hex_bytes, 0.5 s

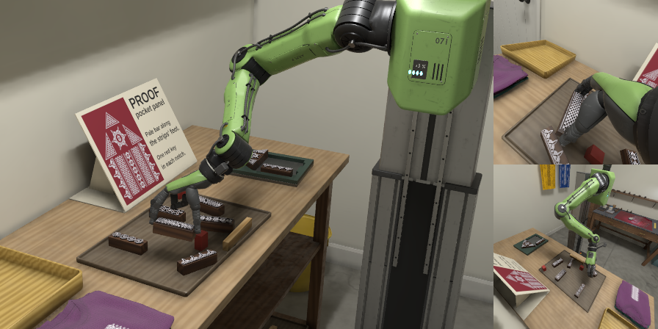R -142 744 1409, -14 95 -26, -97 -8 24, 94, tips 15 -8 124, 24 100 125, 6 101 125, -10 43 56. Base. Camera 854, 1 39 92, 100 -3 0

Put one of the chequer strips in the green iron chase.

7D773C7D68A579562E2E3800800800800800800800800800800800800800800800
